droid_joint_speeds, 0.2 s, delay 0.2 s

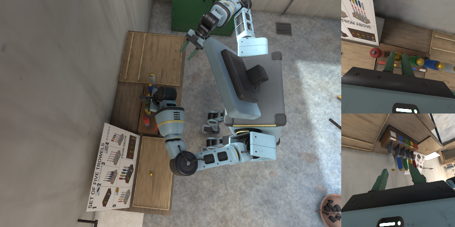R joints 98 88 -48 140 104 -57 7, 393 -242 308, 51 57 -65, -75 66 0, 56. L joints 131 24 -92 100 -103 85 77, 566 71 268, 50 0 -87, 0 -100 0, 19. Torso joints 424. Base. Camera 425 428 1282, 1 -31 -95, -99 -11 2

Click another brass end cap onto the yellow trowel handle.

[0.00, 0.00, 0.00, 0.00, 0.00, 0.00, 0.00, 0.49, -0.01, 0.00, 0.00, 0.00, -0.01, -0.01, 0.00, 0.64, 0.000, 0.000, 0.000, 0.00]
